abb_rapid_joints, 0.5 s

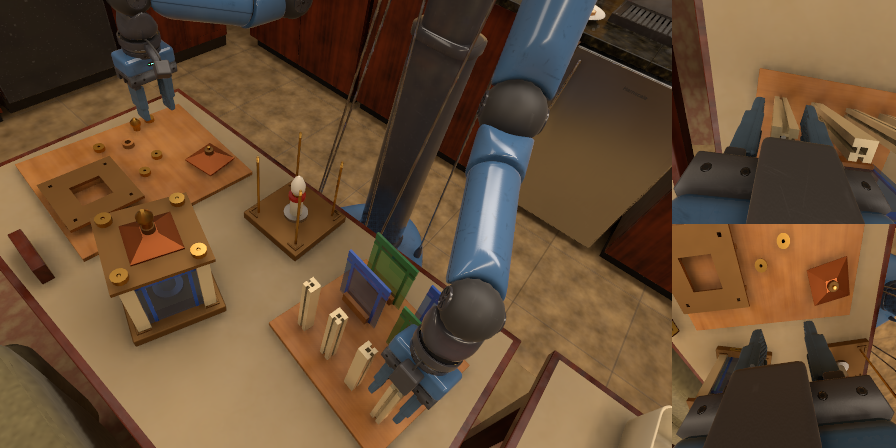R joints 11 12 94 0 -106 80, 499 -294 222, 0 0 -100, -100 1 0, 45. L joints 23 22 59 11 -67 -36, 591 390 122, 30 -6 -95, -17 -99 0, 44. Torso joints 836. Base. Camera 847 386 765, -55 -33 -77, -64 75 13
T_ROB_R: MoveAbsJ [10.5,12.0,94.1,-0.1,-106.3,80.2], vmax, fine, tool0;
T_ROB_R: g_MoveTo 45.4;
T_ROB_L: MoveAbsJ [22.8,22.3,59.3,10.6,-66.8,-35.6], vmax, fine, tool0;
T_ROB_L: g_MoveTo 44.3;
Set_torso [835.7];
Set_base [0.0,0.0,0.0];

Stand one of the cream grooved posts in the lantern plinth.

T_ROB_R: MoveAbsJ [10.5,12.0,94.0,-0.1,-106.3,80.2], vmax, fine, tool0;
T_ROB_L: MoveAbsJ [22.8,22.5,58.2,10.7,-65.8,-35.8], vmax, fine, tool0;
T_ROB_L: g_MoveTo 4.3;
Set_base [0.1,0.1,0.0];
